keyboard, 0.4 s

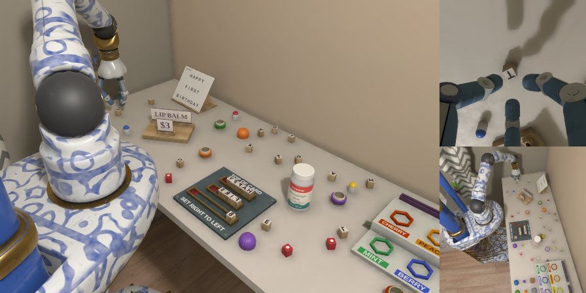R -346 571 1116, 1 100 0, 95 -1 32, 27, tips 0 -21 147, 18 10 147, -19 10 147. Base. Camera 1361, 0 56 83, 100 0 0

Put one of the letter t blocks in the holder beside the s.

> a1 f1 w2
